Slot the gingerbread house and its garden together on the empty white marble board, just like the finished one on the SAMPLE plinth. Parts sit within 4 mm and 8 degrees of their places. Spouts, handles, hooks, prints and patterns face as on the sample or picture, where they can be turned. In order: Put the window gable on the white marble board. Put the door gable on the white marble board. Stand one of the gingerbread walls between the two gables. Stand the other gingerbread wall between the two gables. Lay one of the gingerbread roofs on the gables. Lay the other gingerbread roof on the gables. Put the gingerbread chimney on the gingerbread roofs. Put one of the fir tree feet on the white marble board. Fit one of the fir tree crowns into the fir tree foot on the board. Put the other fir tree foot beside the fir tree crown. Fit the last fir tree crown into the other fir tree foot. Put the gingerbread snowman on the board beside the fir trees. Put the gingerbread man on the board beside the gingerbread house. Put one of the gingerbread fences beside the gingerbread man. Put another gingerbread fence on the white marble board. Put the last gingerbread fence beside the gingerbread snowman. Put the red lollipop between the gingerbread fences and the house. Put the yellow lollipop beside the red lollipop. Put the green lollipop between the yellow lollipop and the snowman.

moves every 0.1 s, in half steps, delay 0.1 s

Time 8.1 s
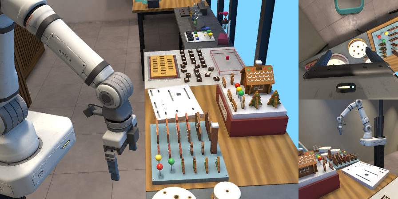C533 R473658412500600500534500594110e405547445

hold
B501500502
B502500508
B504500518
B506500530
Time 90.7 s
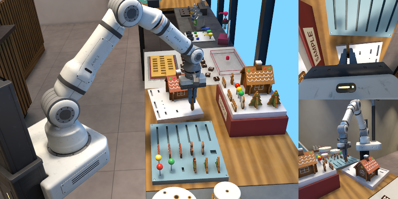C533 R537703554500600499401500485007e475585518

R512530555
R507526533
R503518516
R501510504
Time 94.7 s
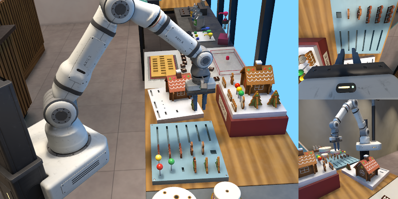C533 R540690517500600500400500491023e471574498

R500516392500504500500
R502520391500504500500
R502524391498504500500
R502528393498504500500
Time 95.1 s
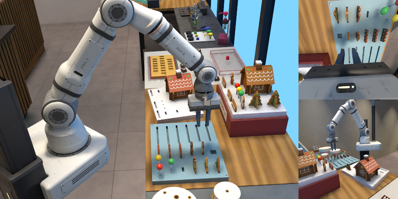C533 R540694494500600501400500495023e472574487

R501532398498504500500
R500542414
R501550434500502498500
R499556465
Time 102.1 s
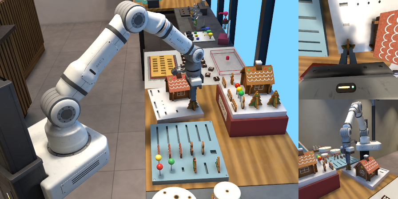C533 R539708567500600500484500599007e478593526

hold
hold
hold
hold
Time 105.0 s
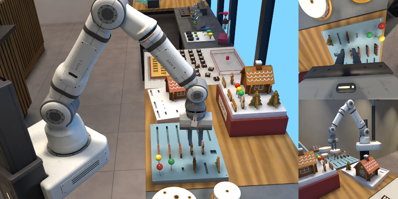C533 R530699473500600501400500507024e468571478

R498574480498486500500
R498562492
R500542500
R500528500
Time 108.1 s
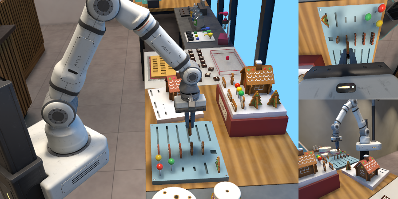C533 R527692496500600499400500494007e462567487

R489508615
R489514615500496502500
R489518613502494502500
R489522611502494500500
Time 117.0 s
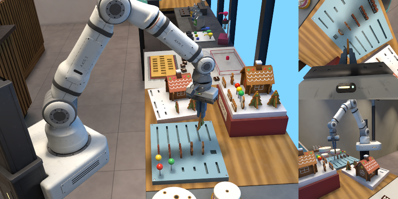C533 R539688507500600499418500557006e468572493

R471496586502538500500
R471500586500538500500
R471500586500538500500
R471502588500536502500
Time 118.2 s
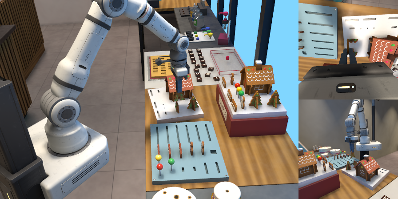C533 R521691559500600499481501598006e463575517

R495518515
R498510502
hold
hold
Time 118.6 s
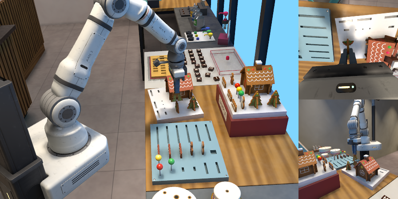C533 R520695564500600500484500599006e464577521

hold
R500502500
R500506500
R500512500
R500516500
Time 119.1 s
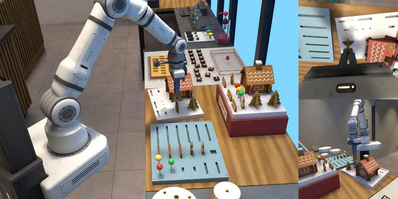C533 R520696564500600500484500599006e464577521

R500520500
R498524500
R498526500
R500526500
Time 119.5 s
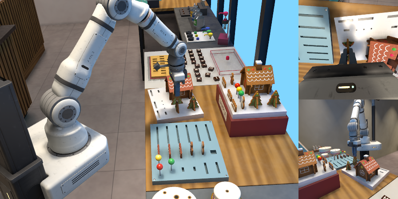C533 R520700564500600500484500599006e466579522

R500526500
R500526498
R500522500
R500518500
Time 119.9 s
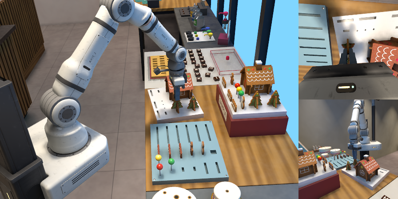C533 R520705564500600500484500599006e468582524

R500512500
hold
hold
R500500500500500500511
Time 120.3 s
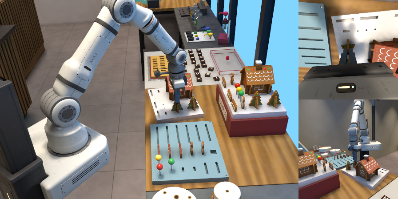C533 R520708564500600500484500599006e469583524

hold
hold
hold
hold
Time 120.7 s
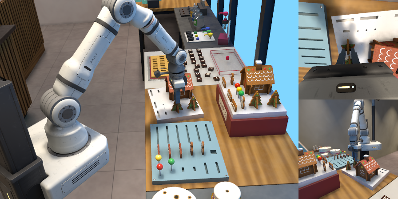C533 R520708564500600500484500599017e469583525

hold
R500466500
R501432496
R504420481500490500500
R510432461500478500506
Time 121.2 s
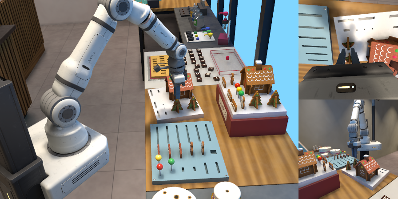C533 R520699563500600500483500599017e466580522

R515450446500470500500
R517464437500464500500
R518478431498462500500
R520484430498462500500
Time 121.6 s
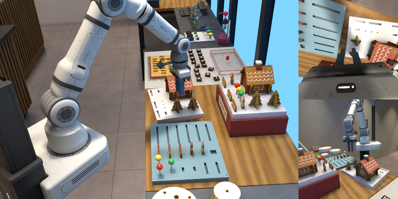C533 R523690552500600500461500592023e462573514

R520490428500462500500
R520492428500462500500
R520496428500462500500
R518500431498462500500
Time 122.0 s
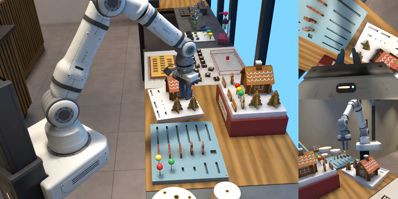C533 R527688537500600500437500578023e463571506

R518502429498464500500
R520504428500464500500
R520508428500462500500
R520512430500462500500
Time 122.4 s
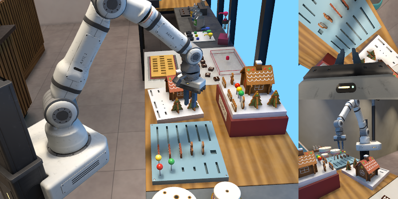C533 R532688520500600500417499556023e465570498

R518514431498462498500
R518518431500462498500
R518522431500462500500
R519526433500462500500
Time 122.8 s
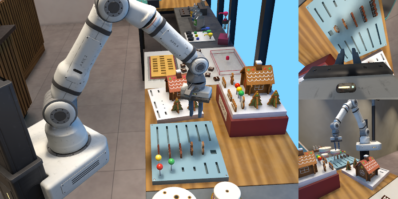C533 R535692508500600500406500534023e467571494

R519532437498462500500
R516540441498464500500
R514552450500468500500
R510562459500472498500
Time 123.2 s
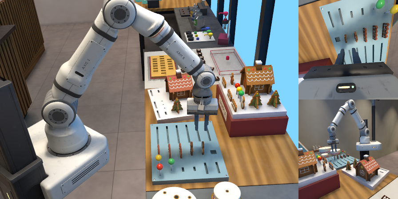C533 R539699495499600500400499508023e473575489

R505564476500484498500
R502558491
R500542498500500500500
R498528500
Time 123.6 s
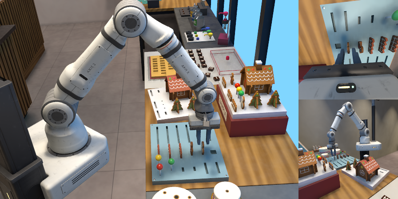C533 R540712491500600500400500498023e481581486

R500512500
hold
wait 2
R500502500500500500477
hold
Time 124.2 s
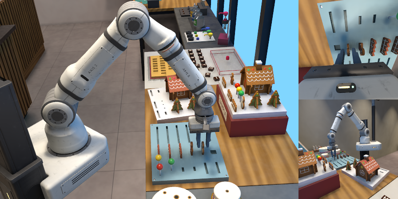C533 R540714491500600500400500498023e483583486

R500504500
hold
hold
R500474500
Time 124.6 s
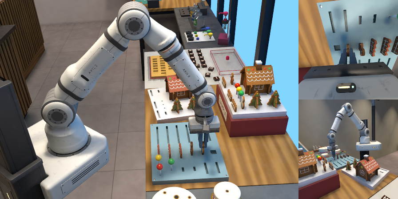C533 R540715491500600500400500498007e483583486

R500450500
R498456500
R500482500
hold
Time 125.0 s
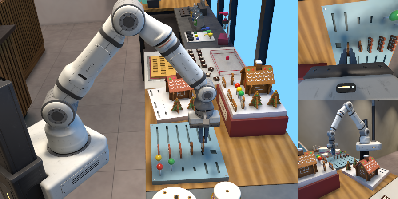C533 R540708491500600500400500498007e479579486

hold
R489482517
R481468537500498500500
R469464566500496500500
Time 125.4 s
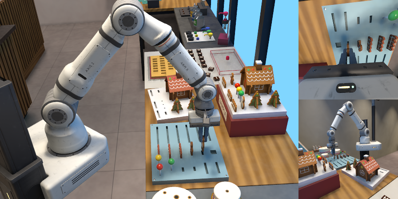C533 R540707492500600500400500498007e478579487

R459474586500494500500
R453484598500494500500
R452490600500494500500
R452494600500494502500
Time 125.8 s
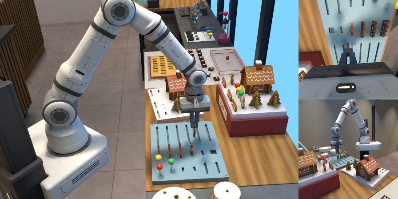C533 R532701508501600500400501495007e471574495

R452496600502494502500
R452500600502494500500
R452504600502494500500
R452508600500494502500
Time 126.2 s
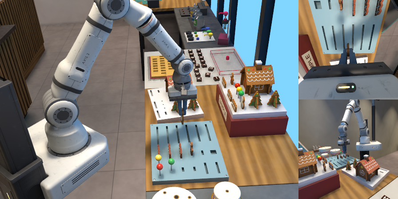C533 R522700529501600500400500490007e465572504

R454510600500494502500
R456514593500494500500
R460518582502494500500
R467522566
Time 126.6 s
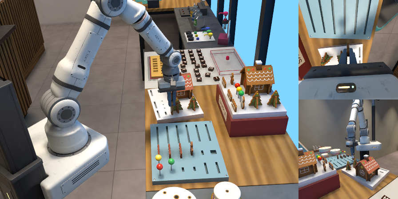C533 R512702549500600499401500486007e462574515

R476524550
R486522530
R495518513
R498510502500498500500
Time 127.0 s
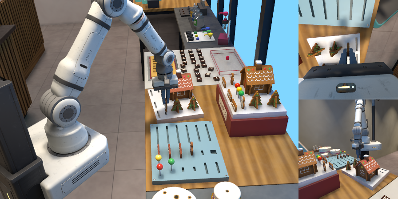C533 R506707560500600500401500485007e462577522

hold
R500500500
hold
hold
R500502500
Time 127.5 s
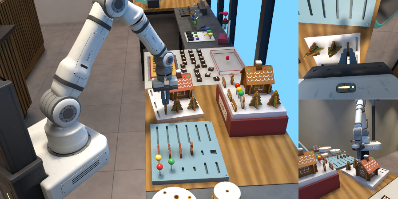C533 R506708561500600500401500484007e462578523

R500506500
R500510500
R500512500
R500514498
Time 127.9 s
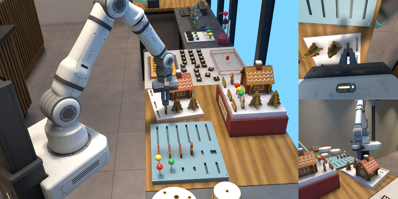C533 R506710561500600500401500484007e463579524

R500516498
R500516500
R500512500
R500506500
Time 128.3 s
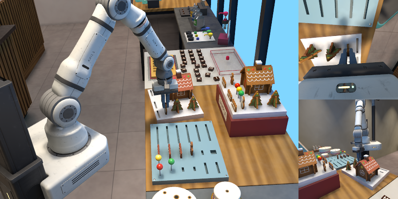C533 R506713561500600500401500484007e464580525

hold
hold
R500500500500500500510
hold
hold
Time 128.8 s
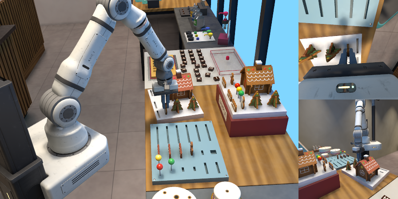C533 R506714561500600500401500484007e465580525

hold
hold
hold
hold
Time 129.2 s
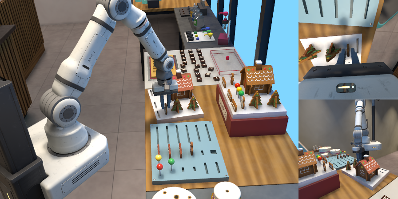C533 R506714561500600500401500484017e465580525

hold
hold
hold
R500462500
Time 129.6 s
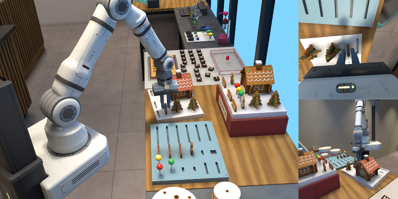C533 R506714561500600500401500484017e465580525

R501426496
R506406478500502500500
R515412454500504500506
R525432425500506500500
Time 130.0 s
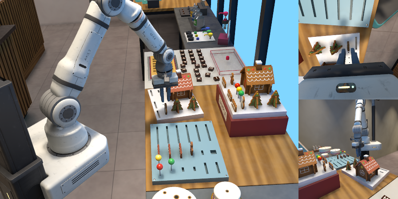C533 R507702559500600500401500484017e459574520

R531454404500506500500
R535476393500506500500
R536490388498506500500
R535500386498508500500
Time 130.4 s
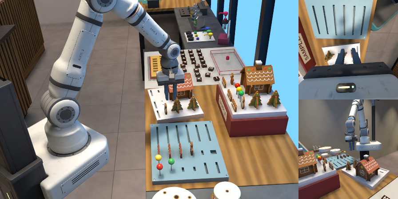C533 R513691541500600501401500488023e456567507

R536506388500508500500
R536514388500506500500
R536522388498506500500
R536528390498506500500
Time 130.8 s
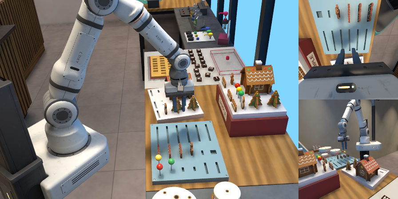C533 R520692517500600501400500493023e459567497

R535534395498506498500
R532544408498504498500
R525554425
R515562456500502500500
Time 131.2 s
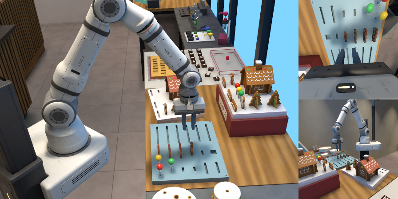C533 R527699496500600500400500497023e467570488

R505562485
R500548500
R498532502
R500516500
